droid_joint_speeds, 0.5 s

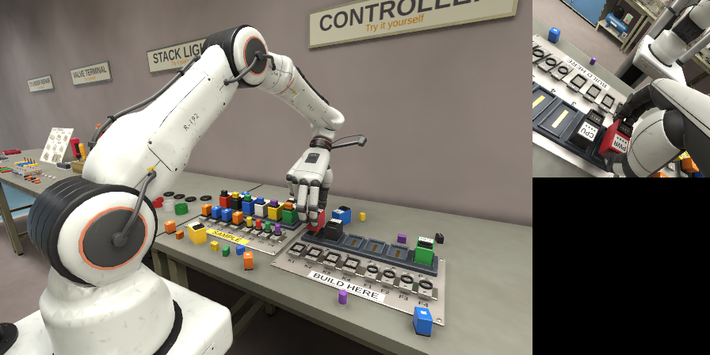R joints 7 45 71 -48 127 131, 585 -100 829, -1 -1 -100, -100 4 1, 51, tips 21 30 176, 34 102 178, 9 103 178, -14 61 80, -31 60 72. Torso joints 421. Base. Camera -85 -353 1150, 82 51 -28, 52 -85 -4

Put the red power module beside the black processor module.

[0.00, 0.03, -0.01, 0.03, -0.02, 0.03, 0.73, 0.000, 0.000, 0.000, 0.000, 0.000, 0.000, 0.000, 0.000, 0.000, 0.000, 0.000, 0.000, 0.000, 0.000, 0.000, 0.000, 0.000, 0.000, 0.000]
